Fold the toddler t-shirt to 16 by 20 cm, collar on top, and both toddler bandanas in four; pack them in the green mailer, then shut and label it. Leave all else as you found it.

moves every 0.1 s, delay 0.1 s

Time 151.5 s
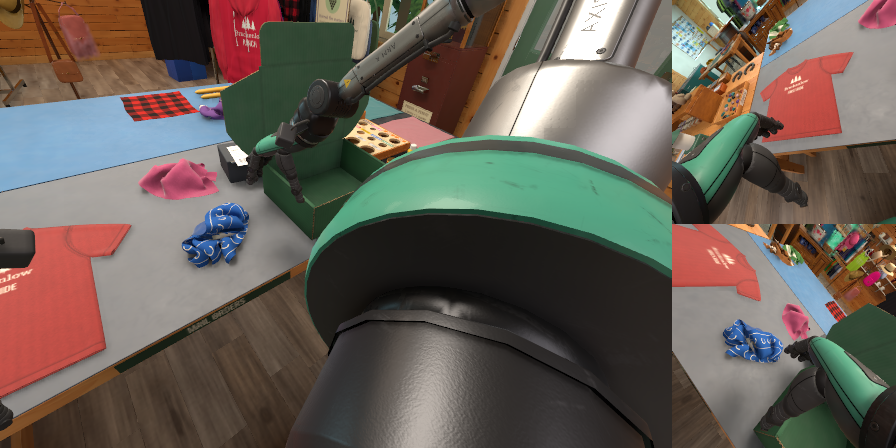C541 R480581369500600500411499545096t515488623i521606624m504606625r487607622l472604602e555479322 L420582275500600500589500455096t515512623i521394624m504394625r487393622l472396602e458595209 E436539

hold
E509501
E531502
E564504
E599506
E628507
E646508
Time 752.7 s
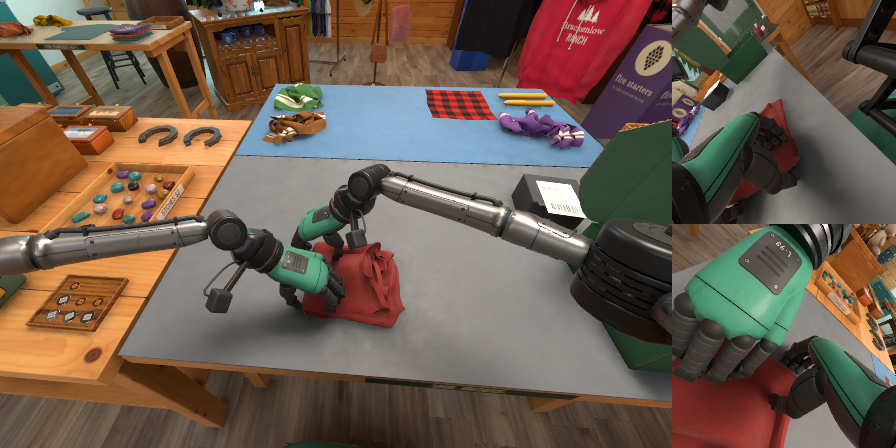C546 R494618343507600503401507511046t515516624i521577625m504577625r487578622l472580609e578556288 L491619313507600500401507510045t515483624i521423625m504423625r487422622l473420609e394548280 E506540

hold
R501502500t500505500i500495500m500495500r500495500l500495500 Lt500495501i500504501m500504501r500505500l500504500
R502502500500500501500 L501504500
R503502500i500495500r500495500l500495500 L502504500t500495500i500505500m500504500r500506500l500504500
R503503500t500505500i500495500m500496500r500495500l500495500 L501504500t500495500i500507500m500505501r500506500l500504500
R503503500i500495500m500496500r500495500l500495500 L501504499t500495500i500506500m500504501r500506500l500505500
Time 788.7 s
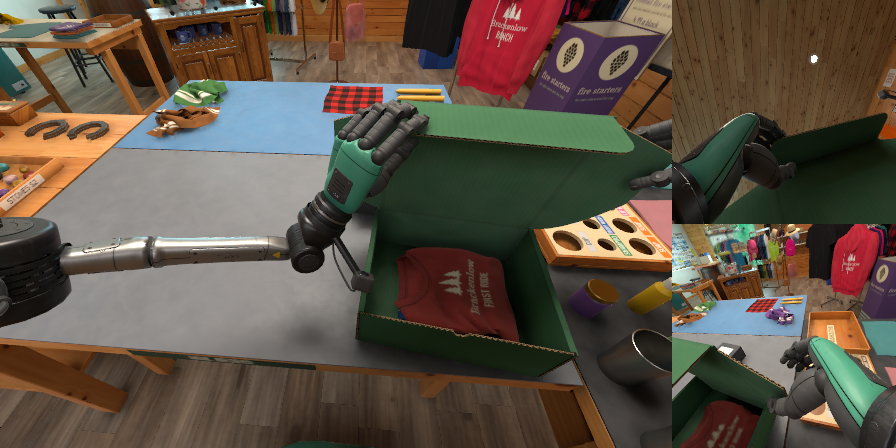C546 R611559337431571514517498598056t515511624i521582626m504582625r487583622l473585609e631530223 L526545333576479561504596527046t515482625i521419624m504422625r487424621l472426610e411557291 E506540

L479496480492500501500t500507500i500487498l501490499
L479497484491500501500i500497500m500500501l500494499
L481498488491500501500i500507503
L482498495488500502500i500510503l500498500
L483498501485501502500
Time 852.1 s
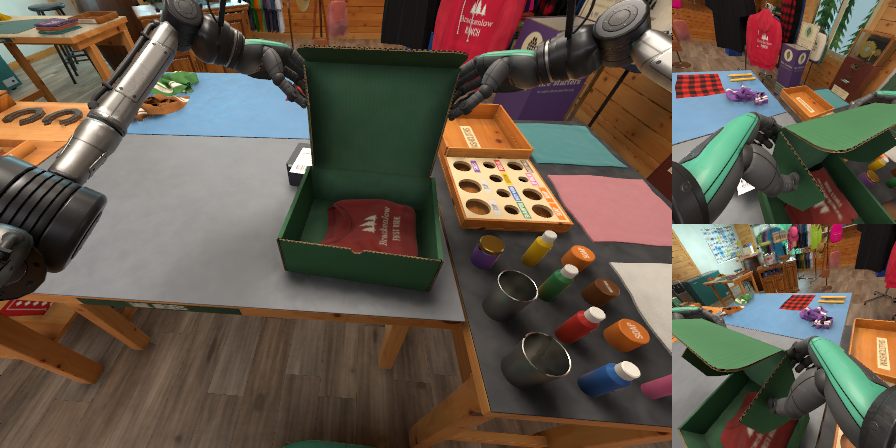C546 R553552376426567490489502599055t514512624i521581625m504581625r487582621l472584609e608536275 L490552387569566472465498406054t514488624i521419625m504419625r487418622l472416609e426547301 E506540

hold
Rt502501501 Lt503500501
hold
R500500497501500500500 L500500497502501500500
R499500493503500500500t502502500 L499500494503501499500e490504495
R499501491504500500500 L498501492504500499500t502499500
R499500490504500499500 L497501492504500499500
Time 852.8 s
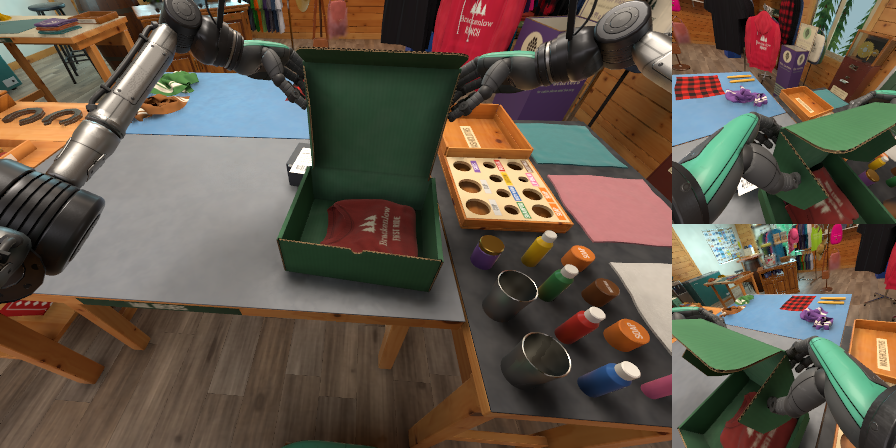C546 R553552375426567492489500599054t515513625i521581625m504581625r487582621l472584609e610537273 L490552386570567473464500407054t515488625i521419625m504419625r487418622l472416609e422548299 E506540

R499501490505500499500 L497501491505500499500
R499501490505500499500 L497501490505501499500
R500501489505500499500t502499499 L498501489505501499500t501500499
R499500489505499499500 L498501488505501499500
R499500490504498500500 L499500488504501499500
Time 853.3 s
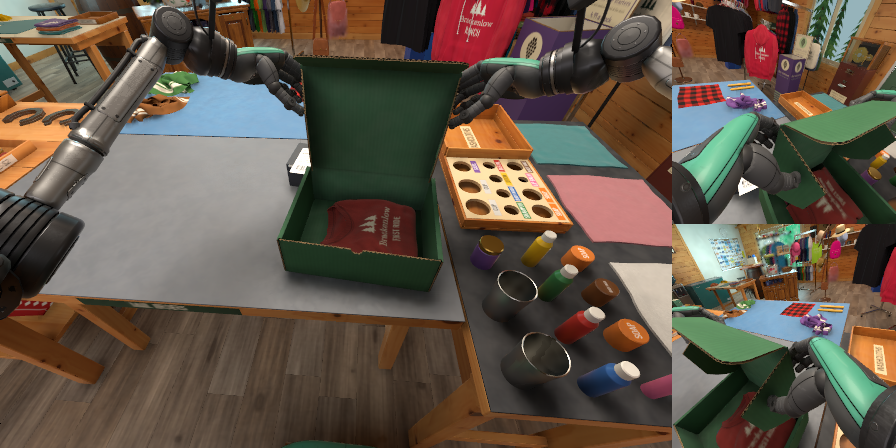C546 R553553370428569497489492599053t516513624i521582625m504581625r487582621l472584609e615539267 L489553382570568479463509407053t516487624i521419625m504419625r487418622l472416609e416553295 E506540

R498500491503498500500t501499500 L499500487503501500500
R498500492503497500500 L500500487503502500500t500501500
R499500492503497499500 L499500487503502500500
R499500492503497499500t500500501 L500500487503502500500
R499500492503497500500 L500500487502501500500t500501501
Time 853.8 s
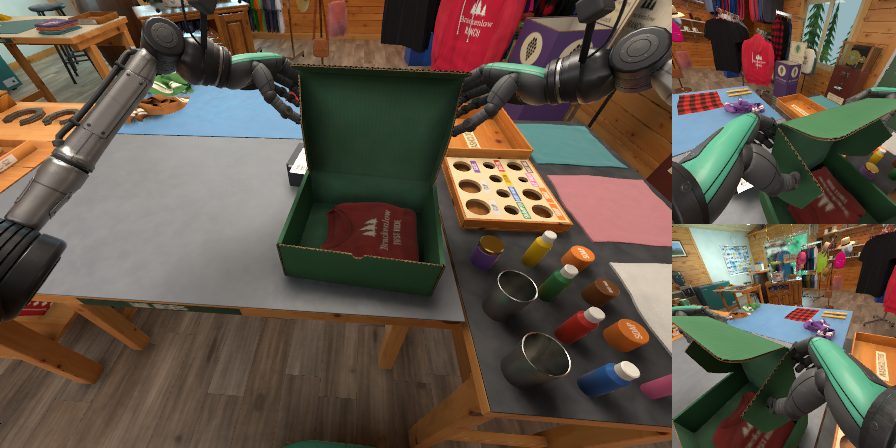C546 R552553366428570498484486598055t516512624i521582625m504581625r487582621l472584609e617540264 L488553376570569481461515409054t515488624i521418625m504419625r487418622l472416609e411556291 E506540

R498501492503497500500t500501500 L500501487503501500500
R499502492503497500500e504499495 L500502488503501500500
R499502492503497499500 L500503488504502500500
R499502492503497499500t500501500 L500503489504502500500
R498503492504497499500 L500503489504501500500t501499500i501502500
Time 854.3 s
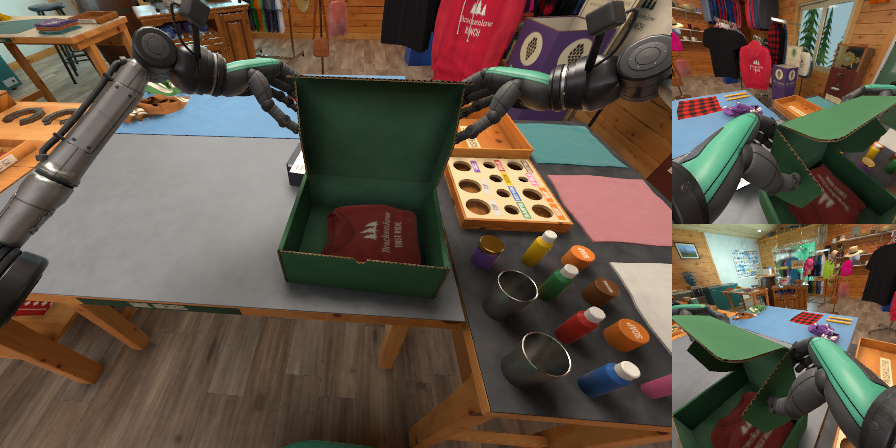C546 R551554362429571498479481596055t515512624i521582625m504581625r487582621l472584609e619540261 L488554370570570484459520411056t515489625i521418625m504419625r487418622l472416609e407559287 E506540

R498503491505497499500 L501503488505501500500t500497500i500502500m500501500r500505500l500504500
R499504490506498499500 L500504488506502500500t500492499i500505500m500502500l500505500
R499504490507499499500i501499500 L500504489507503500500t501487499i500507500m500503500
R499505490507499499500 L500505490507503500500t501491499r500502500
R498505491507499499500t500501500 L501506490507502500500m500503500r500504500l500503500
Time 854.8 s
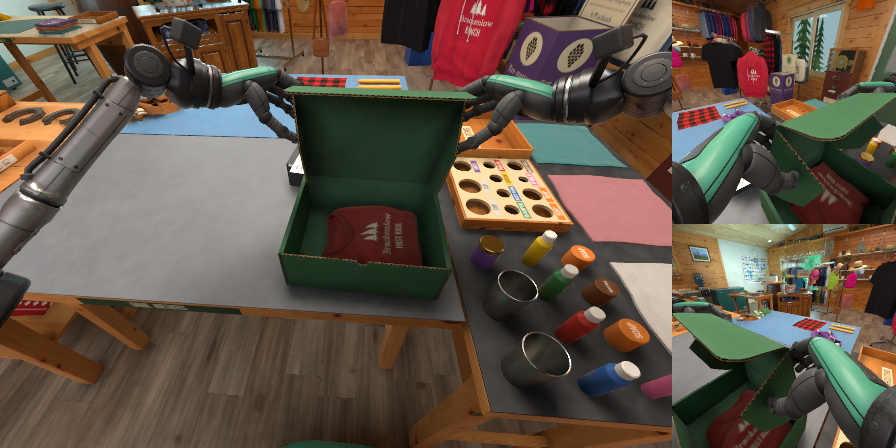C546 R551556358431572503475472593055t515512624i521582625m504581625r487582621l472584609e622542256 L488556365569571489457529415047t515482624i521419625m504421625r487423622l472421609e403562282 E506540

R498505491506499499500i500499500 L501506490506502500500t501499500m500503500r500505500l500504500
R498506491506499499500t499502500 L501507491505502500500t500501500m500502500
R499506492505499500500 L501507492505502500500i500503500
R499506493505499500500 L501507493505502500500t500501500
R499504493504499499500 L500505494504502500500t500501500i500502500m500499500
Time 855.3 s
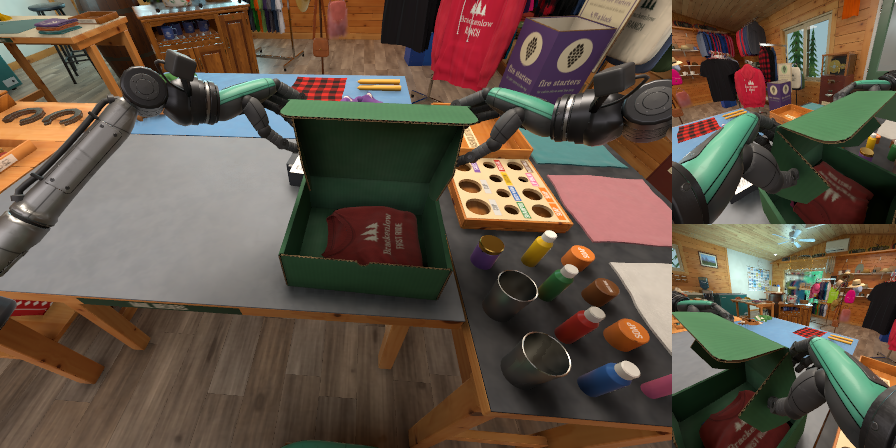C546 R550559354432572509473463589054t514512624i521581625m504581625r487582621l472584609e624543251 L488559361569572495454538419045t515483624i521421625m504424625r487428622l472425609e401565278 E506540

R499503494504499499500 L500505495503501500500
R500502496t501501500
L500502498501500500500
R500500500 Lt501500500i500501500
hold
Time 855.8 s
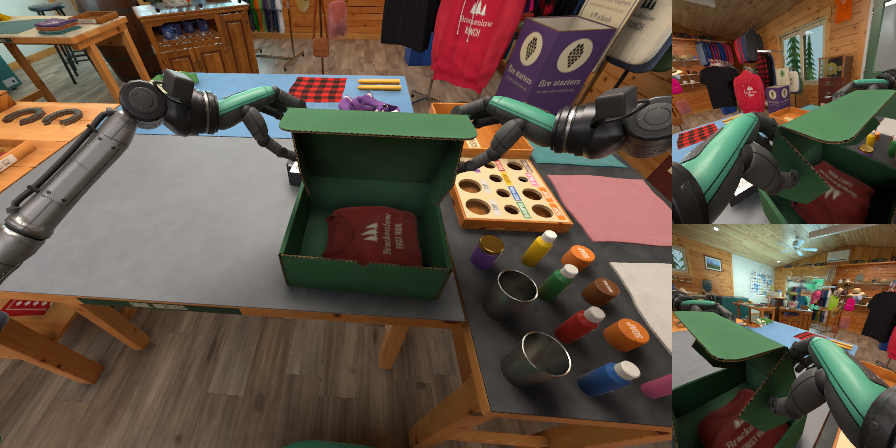C546 R550560352432573512472459587054t514513624i521582625m504581625r487582621l472584609e625544249 L487560359569572497453541422047t515484624i521421625m504423625r487428622l472425609e400566276 E506540

L501500500
R500500499501500500500t502501501 L501501499501501500500e498498499
R499502497503500500500 L500502497502501500500
R499503494504500500500 L500504495504501500500
R499505493505499499500 L500505493505501500500
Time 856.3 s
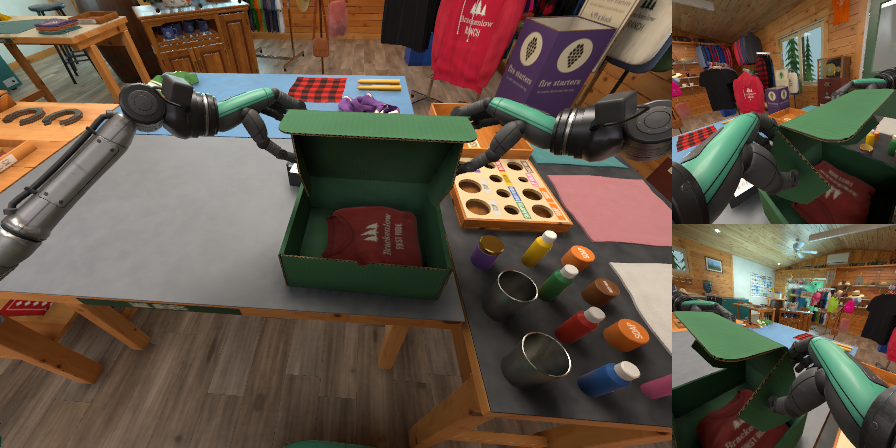C546 R550561351432572514472457586053t515513625i521581625m504581625r487582621l472584609e625544248 L487561358569572498453543423048t515484624i521421625m504423625r487428622l472425609e399566275 E506540

R500505492506499499500t501500500 L500505492506501500500
R500506492506498499500t501500499 L499505491507501499500
R500506491507498499500 L499507491507502499500
R499507490507498499500t500499499 L500508490507502500500
R499508490508498499500 L500508490508502500500
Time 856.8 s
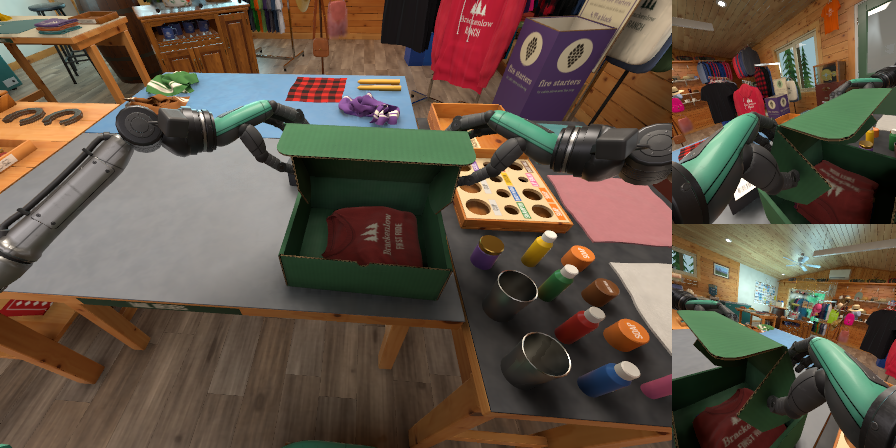C546 R550564347433572520468448579054t516512624i521582625m504581625r487582621l472584609e627546243 L487564354570571505451552430048t515485624i521420625m504423625r487428622l472425609e396568269 E506540

R499508489509498499500 L500508489509502500500
R498509489509498499500 L499509490509502499500
R498509489509498498500 L500510489509502500500
R498510489508498498500 L500511489509502500500
R498510489509498498500t500501501 L500511489509502500500
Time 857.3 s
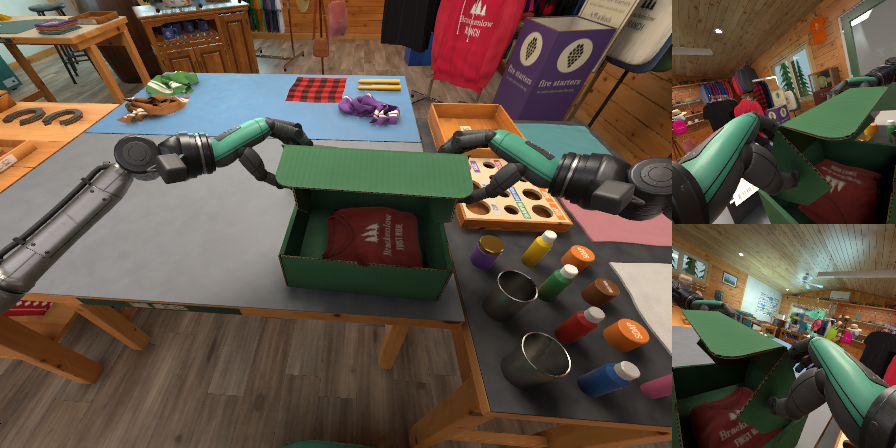C546 R549569341435570530464437568055t515511624i521582625m504581625r487582621l472584609e627549237 L486569349570569515449564442048t516485624i521420625m504423625r487428622l472425609e395572262 E506540

R498511489509498498500i499499500 L500511489509503500500t499499500
R498511490509498498500 L500511489509503500500
R497511490509498498500t501502500 L501511490509502500500
R498512491509498498500i500499500 L500511490509502500500t500499500
R498512491508498498500t501503500i501499500 L500511491509502500500
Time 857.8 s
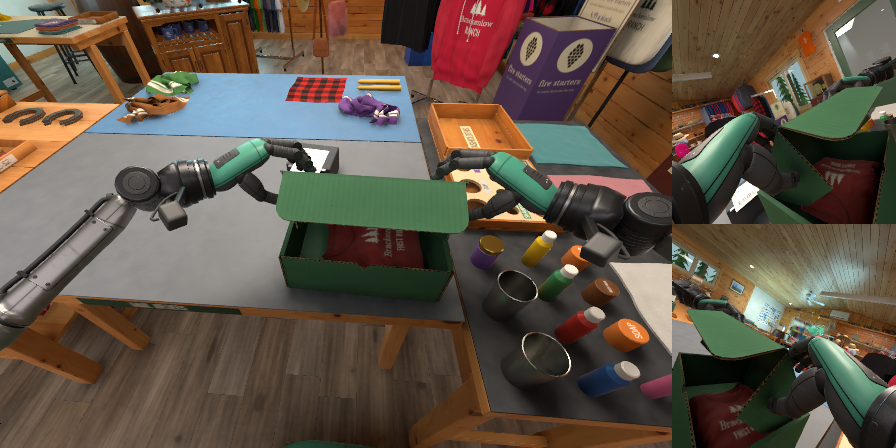C546 R548574337436567538459429557055t515512625i520581625m504581625r487582621l472584609e626555232 L486574344571567523448571453049t514486624i521420625m504423625r487428622l472425609e396578254 E506540

R498511492508498498500 L500512491508502500500t501499500
R498511492508499499500e492520489 L500511492508501500500
R498511493507499499500e491522488 L500511493508501500500
R499510493507499499500t501502499e491521489 L500510494507501500500
R499509494506499498500e491518491 L500510495506501500500
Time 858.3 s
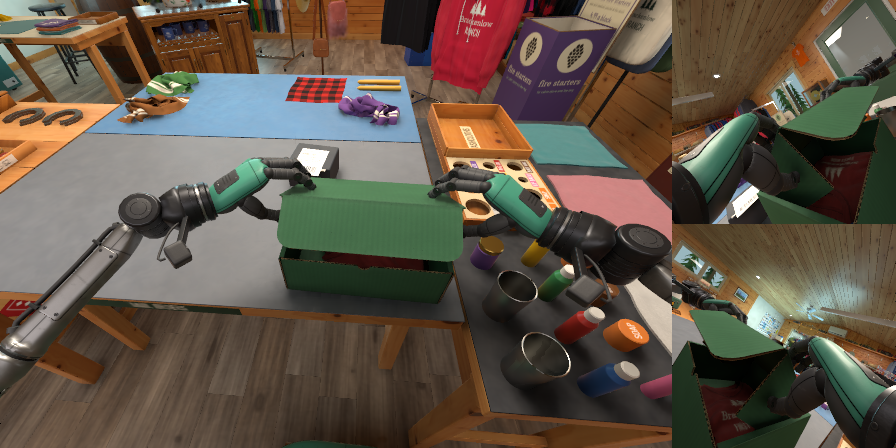C546 R548579334437563546456423545054t515512624i521582625m504581625r487582621l472584609e623564226 L486580341572563531447578466050t515486624i521421625m504423625r487428622l472425609e400584248 E506540

R499508495505499498500e491517492 L500509495505501500500
R499507496505499499500t501502500 L500507496505501500500
R500506497 L501506497504501500500
R500502499502500500500
hold
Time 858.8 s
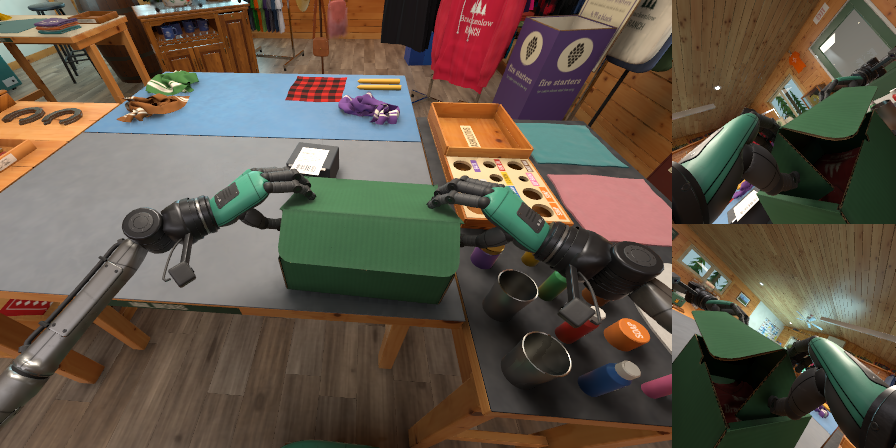C546 R548582332438561549455421541054t515513624i521581625m504581625r487582621l472584609e619571223 L486582339572560534447580471050t515486624i521421625m504423625r487428622l472425609e403587244 E506540

hold
Rt501501500
hold
R499501500 L500501500e498496500
Ri501499500e497498500 Le500494499
R500501500t500501501e495497499 Le504492497
Re493495498 Le507492496
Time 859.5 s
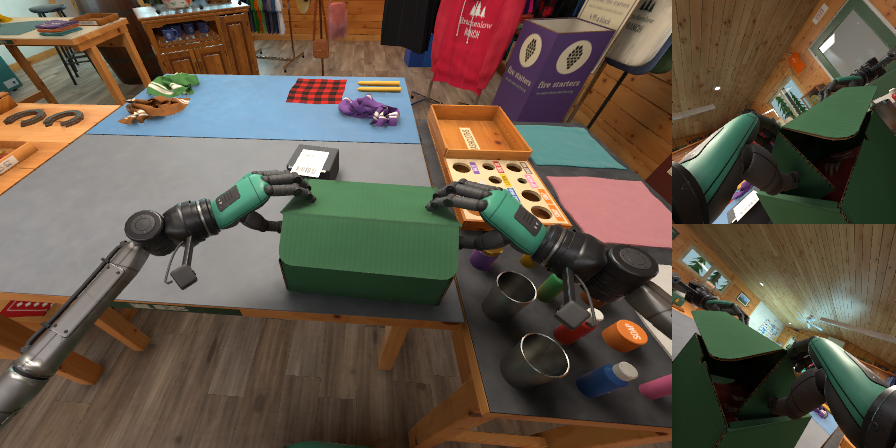C546 R548584333438561549455421540054t515512624i522581625m504581625r487582621l472584609e618572223 L486585340572560534447580471050t515487624i521421625m504423625r487428622l472425609e403588245 E506540

Ri500499500e491494498 Le508489495
Re490493498 Le509487495
Re489491498 Le510486495
Re489490498 Le511485495
R499501500t500501499e488489498 Le511484495
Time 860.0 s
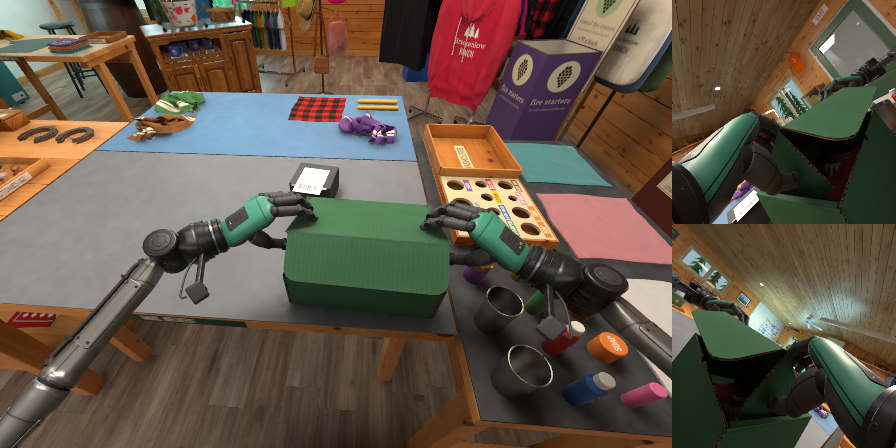C544 R548596337438561549455421540054t515512625i522581625m504581625r487582621l472584609e614580226 L486596344572560534447580472050t515487624i521421625m504423625r487428622l472425609e408593246 E506540

Ri499499500e488489499 Le510483496
Re488489499 Le510484496
Re490489499 Le509485497
R500500500e491490500 L500500500e508486498
Re492491500 Le506488499
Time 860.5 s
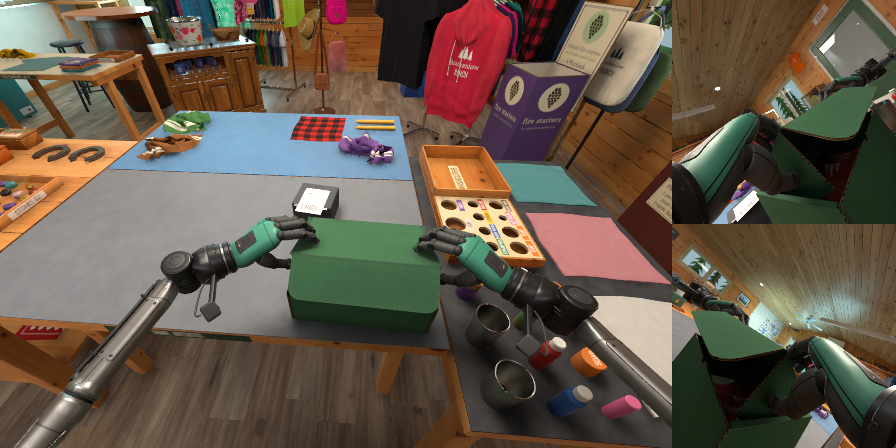C542 R548607340438561549455420540054t515512624i521581625m504581625r487582621l472584609e609586229 L487607347572560534447580471050t515487624i521421625m504423625r487428622l472425609e413596248 E506540

R500499500e494493500 Le505490499
Re496495500 L500499500
hold
Rt501502501i501499500
L500500500
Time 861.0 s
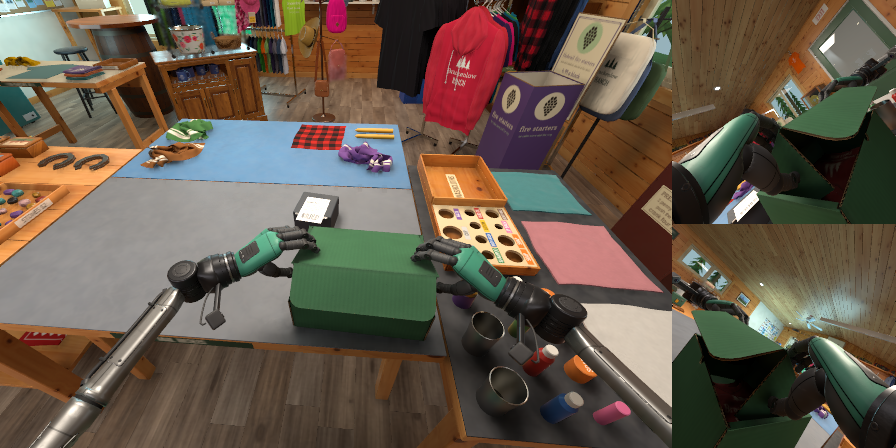C541 R549610341438561549455421540054t515512624i521581625m504581625r487582621l472584609e607587229 L487611348572561534447580471050t515487624i521421625m504423625r487428622l472425609e415596248 E506540

hold
Rt501501500
hold
R501499500t501497500i500503500m500504500r500504500l500504500
R508497499t501490500i500511500m500510500r500510500l501505500 L500498500499500502500
R514495498t501482499i500517500m500515500r500515500l501509498 L499497500498500503500
R515493498t501478498i500517500m500517500r500516500l500511496 L499496499497500504500
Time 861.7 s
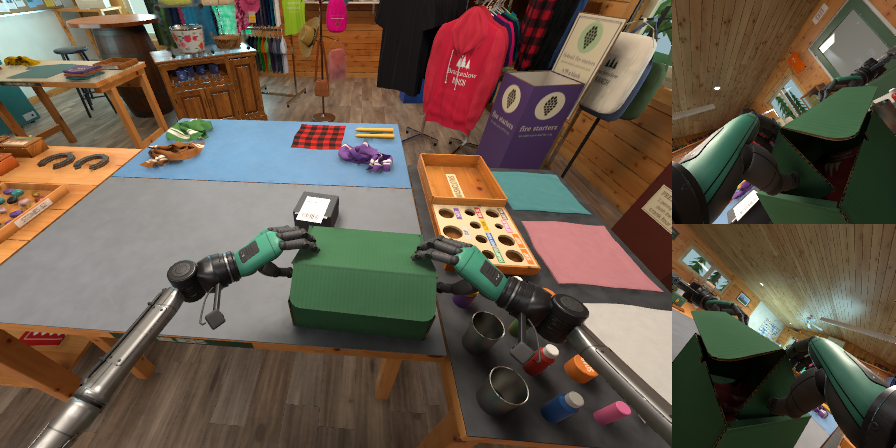C541 R550610341438561549455421540067t515506625i521588626m504588626r487589622l473589609e608586229 L487610348571562533445578471050t515487624i521420625m504423625r487428622l472425609e414595248 E506540

R512492499t500483498i500514499m500516500r500514500l499514494 L498496498497500504500
R507490498499501499500t499492499r500510500 L498495499497500505500
R503487495499502498500 L498495499496500506500
R500484488498503497500 L498495498496500506500
R497481481498504498500 L498495498496500506500
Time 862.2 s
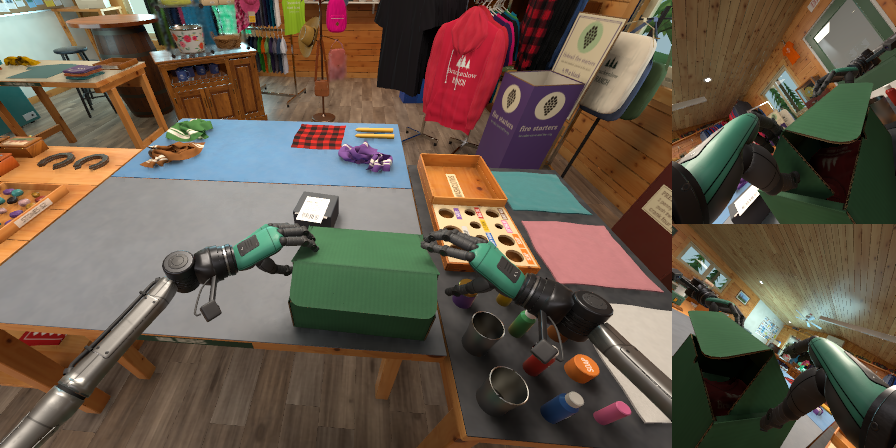C541 R555605339440562550454422542096t515487623i521604625m504606626r487607622l472602603e612581225 L486609347565570529439571466050t515486624i521420625m504423625r487428622l472425609e407591250 E506540

R496479476498505497500l500502499e513483473 L499495498495500506500
R495479474498505497500e513480473 L500495498494500506500
R495481476498505497500e514476477 L500495498493500505500
R494485479498505498500 L499496499493500504500t500499500
R489489484498505498500 L499496499492500504500
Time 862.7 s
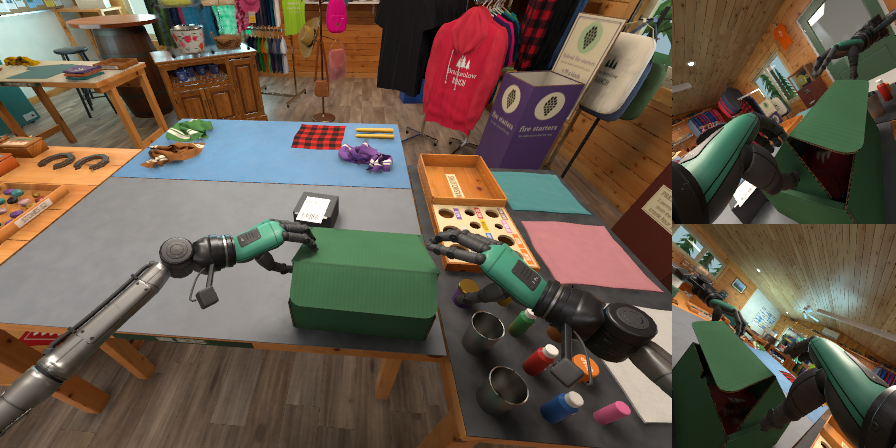C541 R553596328448567552454426549096t515487623i521604625m504607626r487607622l472604602e619571214 L485607346558578522432562459048t515485624i521421625m504423625r487428622l472425609e401585255 E506540

R483492488497504497500 L499497499492500504500i500501500m500499500r500497500l500497500
R476493491497504497500 L499497499493500504500t500503500i500497500m500496500r500490500l500492500
R471493493498504497500 L500497499494500503500r500491500
R470495495499504498500 L500497499494500503500i500497500l500495500
R474496497499504498500 L500497499495500502500
